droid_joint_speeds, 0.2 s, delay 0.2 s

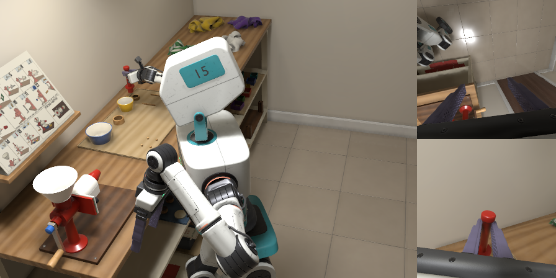R joints 116 113 -106 73 29 -31 -128, 298 -957 188, 44 -86 -27, -89 -46 1, 21. L joints 164 75 -107 119 -58 115 19, 297 345 319, 30 0 -95, 48 86 15, 102. Torso joints 322. Base. Camera 242 1307 1264, -12 -82 -56, -98 19 -7

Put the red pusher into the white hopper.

[-0.25, 0.13, 0.36, 0.79, 0.21, -0.45, -0.11, 1.00, 0.01, -0.02, 0.01, -0.03, 0.01, 0.01, 0.00, 0.20, -0.009, 0.000, 0.000, 0.00]
